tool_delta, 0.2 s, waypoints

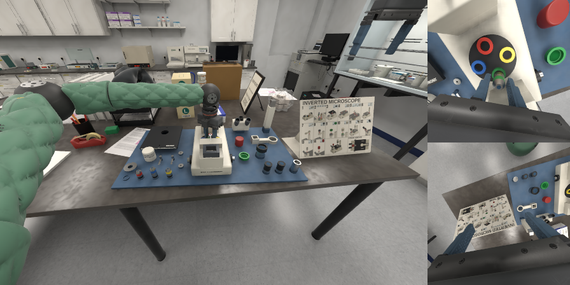R 508 39 541, 0 100 0, -100 0 -3, 110. L -18 400 574, 0 100 0, 83 0 -56, 35. Base. Head -1 36. Camera 1416, 0 60 80, 100 0 0

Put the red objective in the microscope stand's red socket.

R500500500500500500500 L499500488 B500500500
